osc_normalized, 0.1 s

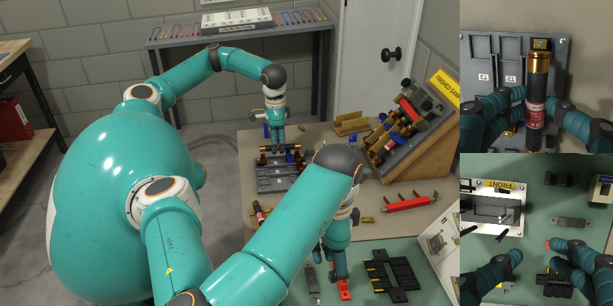R 329 -406 173, -1 0 -100, 13 99 0, 28, tips 0 -23 145, 12 22 147, -12 22 147. L 443 106 77, -3 -6 -100, 28 96 -7, 14, tips 0 16 145, 12 -15 146, -12 -16 146. Base. Camera 82 -790 772, 18 79 -59, 95 -30 -11

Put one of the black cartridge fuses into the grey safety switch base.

[0.000, 0.000, 0.000, 0.000, 0.000, 0.000, 0.56, 0.000, 0.000, 0.000, 0.000, 0.000, 0.000, 0.000, 0.000, 0.000, 0.000, 0.001, -0.029, 0.000, 0.000, 0.000, 1.00, 0.000, 0.000, 0.000, 0.000, 0.000, 0.000, 0.000, 0.000, 0.000, 0.000, 0.000, 0.000]
